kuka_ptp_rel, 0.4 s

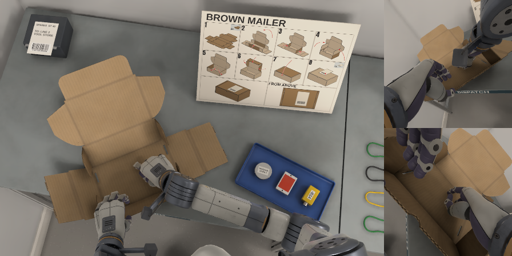R joints 12 11 -53 101 -3 -64 33, 436 43 7, 4 4 -100, 90 42 5, 0, tips 32 78 94, 29 109 121, 5 40 64, -10 38 59, -22 37 55. L joints -25 31 -27 136 -14 -52 48, 354 133 89, 25 -19 -95, -96 5 -26, 29, tips 15 -25 124, 21 -69 125, 4 -69 125, -12 -70 122, -27 -72 109. Torso joints 841. Camera 129 4 1245, 32 -9 -94, -29 -96 -1

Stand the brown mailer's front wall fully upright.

R: PTP_REL {A1 0.24, A2 -0.20, A3 0.03, A4 -0.51, A5 0.18, A6 0.09, A7 -0.09}
L: PTP_REL {A1 -13.54, A2 -13.13, A3 5.59, A4 -4.25, A5 -24.39, A6 20.87, A7 11.19}
L: GRIP(29.1)
